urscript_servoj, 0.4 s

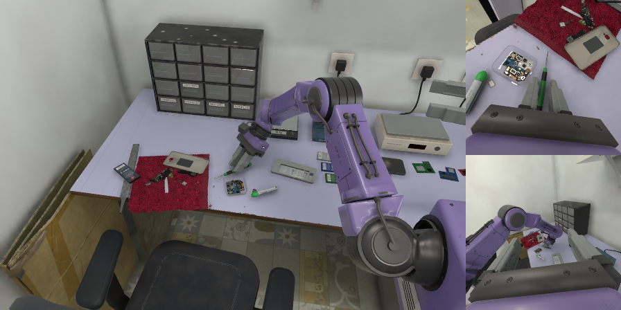R joints 136 39 76 129 13 14 109, 371 122 386, 31 95 -7, 95 -31 1, 94. L joints 124 16 -18 75 -14 -75 -34, 468 560 25, -39 48 -79, 78 63 0, 23. Torso joints 597. Camera -282 448 756, 73 12 -67, 16 -99 0
servoj([2.3764, 0.6738, 1.3258, 2.2599, 0.2194, 0.2476, 1.8988]) # right
rq_move(0) # right
servoj([2.1664, 0.2836, -0.3112, 1.3175, -0.2386, -1.3073, -0.5850]) # left
rq_move(191) # left
set_torso([0.597])

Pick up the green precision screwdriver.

servoj([2.1512, 0.2851, -0.3084, 1.3173, -0.2458, -1.2901, -0.5826]) # left
